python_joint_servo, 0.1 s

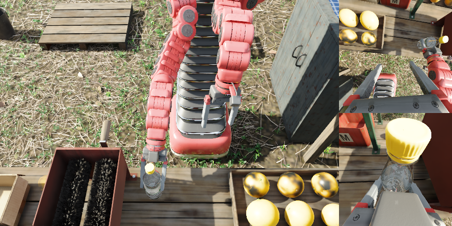R joints -23 14 23 13 29 -19 5, 817 -263 94, 72 -10 -69, -13 -99 1, 61. L joints -60 32 27 8 -3 -38 -162, 689 -44 305, 21 -8 -97, 20 -97 12, 80. Torso joints 726. Camera 1175 -175 1008, -60 -3 -80, -1 100 -2
right.servo_j([-0.403, 0.248, 0.404, 0.234, 0.515, -0.334, 0.080])
right.gripper.move(0.061)
left.servo_j([-1.055, 0.562, 0.464, 0.145, -0.045, -0.666, -2.836])
left.gripper.move(0.080)
torso.move(0.726)

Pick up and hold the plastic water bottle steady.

right.servo_j([-0.412, 0.192, 0.419, 0.311, 0.517, -0.354, 0.220])
right.gripper.move(0.057)
left.servo_j([-1.058, 0.561, 0.467, 0.146, -0.043, -0.667, -2.837])
